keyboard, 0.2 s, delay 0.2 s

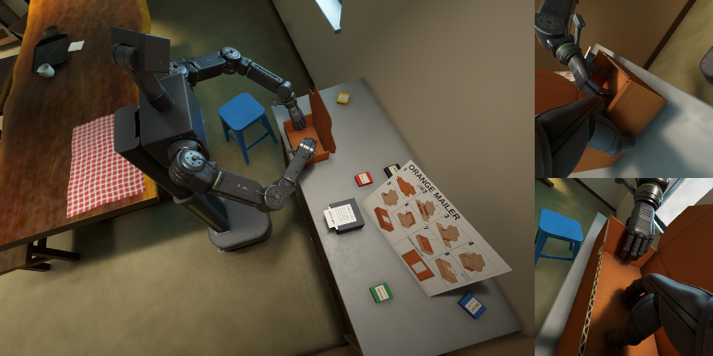R 44 1104 668, 0 100 0, 21 0 98, 50, tips 13 8 105, 17 70 105, 3 71 105, -11 71 102, -23 73 92. L 11 1100 828, 24 96 10, -26 -3 97, 23, tips 13 -30 104, 18 -67 106, 2 -65 105, -13 -62 103, -24 -57 92. Base. Camera 1119, -12 89 43, 99 14 0

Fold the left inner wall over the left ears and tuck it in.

R> z2 L> x23 index -1 6 -3 middle -1 -1 0 ring 0 1 0 little 0 4 -1
